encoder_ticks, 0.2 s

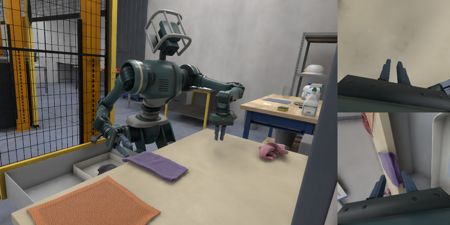R joints -52 3 41 132 -88 42 -158, 271 -360 173, 92 19 -34, -33 -8 -94, 44. L joints 81 27 -88 99 -99 89 -140, 442 70 208, 1 0 -100, -54 -84 -1, 18. Torso joints 376. Base. Camera 1024 -820 568, -72 65 -24, 66 75 8
1460,2077,2510,3555,1049,2531,254,44,2968,2350,1048,3180,923,3065,457,18,376,0,0,2048

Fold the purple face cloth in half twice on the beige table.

1466,2075,2499,3553,1038,2526,255,55,2968,2350,1048,3180,923,3065,457,18,376,0,0,2048
